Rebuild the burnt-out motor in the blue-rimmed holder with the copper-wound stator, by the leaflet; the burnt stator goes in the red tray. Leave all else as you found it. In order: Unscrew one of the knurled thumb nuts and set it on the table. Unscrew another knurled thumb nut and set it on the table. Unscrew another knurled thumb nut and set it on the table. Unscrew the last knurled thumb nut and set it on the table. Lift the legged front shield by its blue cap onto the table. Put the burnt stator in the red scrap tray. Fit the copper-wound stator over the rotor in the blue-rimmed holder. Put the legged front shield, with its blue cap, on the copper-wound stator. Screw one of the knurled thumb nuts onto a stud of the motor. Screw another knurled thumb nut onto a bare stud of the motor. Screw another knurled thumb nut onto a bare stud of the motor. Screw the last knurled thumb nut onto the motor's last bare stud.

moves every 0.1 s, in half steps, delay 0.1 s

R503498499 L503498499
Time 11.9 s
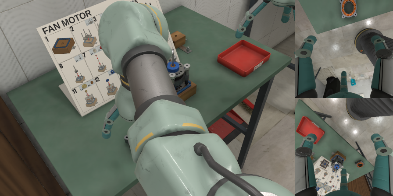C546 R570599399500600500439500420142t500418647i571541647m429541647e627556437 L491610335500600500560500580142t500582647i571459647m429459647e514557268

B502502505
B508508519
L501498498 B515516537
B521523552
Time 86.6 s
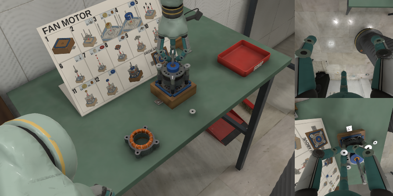C546 R510636431500600500484500401018t500483646i516508646m486508646e581575437 L467610286500600500536500593142t500582647i571459647m429459647e508557228

R503498499501612498500t500498501i497499501
R501498498500556500500t500501499i497500499m504498498
R501498498500478500500t500505497i492497496m508495496
R501498498500412500500t500509496i488496494m512492494
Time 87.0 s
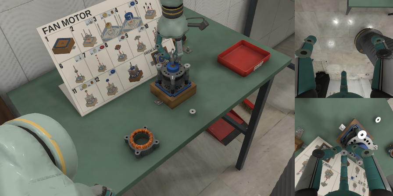C546 R511636431501600500434500425017t500483646i516506646m486509646e581577437 L467610286500600500536500593142t500582647i571459647m429459647e508557228

R503496499500370500500i489496494m511493494
R503496499499350502500t500504499i494496497m507497497
R503496499499344502500t500504498i493495496m508496496
R503496499499348502500t500504498i494496497m507497497
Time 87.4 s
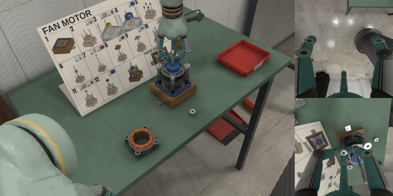C546 R511637431501600499506499400015t500484646i514507646m487507646e581575437 L467610286500600500536500593142t500582647i571459647m429459647e508557228

R503496499500388500500t500502499i498499499m503499499
R501496498500444500500t500499500i500501500m499500500
R501496498502522501500
R501498498502588501500
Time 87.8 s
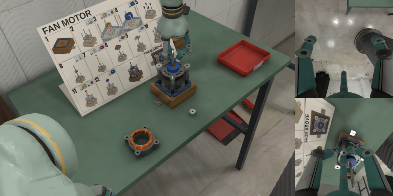C546 R511636431501600500546499411018t500483646i515509646m486508646e581573436 L467610286500600500536500593142t500582647i571459647m429459647e508557228

R503498499502630501500
R503498499500650500500
R503498499500656500500
R503498499500652500500t500498501i500501500m503499500
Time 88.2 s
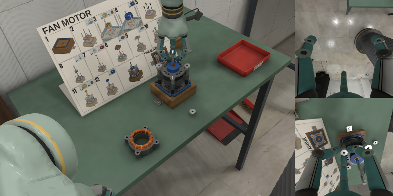C546 R511636431500600500484500401018t500483646i515508646m486508646e581575437 L467610286500600500536500593142t500582647i571459647m429459647e508557228

R503498499500612500500
R503498499500556500500m500501500
R503498499500478500500t500504498i495499498m504497497
R501498498500414500500t500508497i490497496m509494495
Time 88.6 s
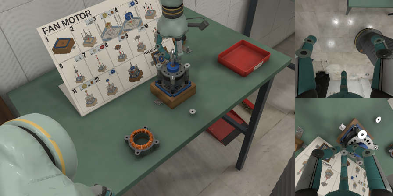C546 R511636431500600500436500423018t500482646i516507646m486509646e581577437 L467610286500600500536500593142t500582647i571459647m429459647e508557228

R501498498500370500500t500509496i488495494m511493494
R503496499500350500500t500505498i491495496m510495495
R504496498499342502500t500506498i490494495m510496495
R503496499499348502500t500505498i492495496m508497496
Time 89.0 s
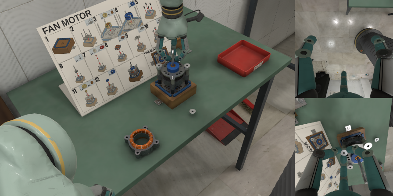C546 R510637431501600500495500400014t500485645i514508645m487507646e581575437 L467610286500600500536500593142t500582647i571459647m429459647e508557228

R503496499500388500500t500502499i497498499m503499499
R503496499500444500500t500499500i501500500m499500500
R503496499500522500500m501500500
R503498499500588500500m501500500
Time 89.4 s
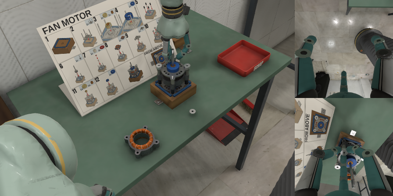C546 R511636431500600500549500413017t500484646i515508646m485507646e581573436 L467610286500600500536500593142t500582647i571459647m429459647e508557228

R503498499500630500500
R503498499500650500500t500501499m501499499
R504498498500658500500i498500499m501499499
R503498499500652500500t500498501i500502501m500501500
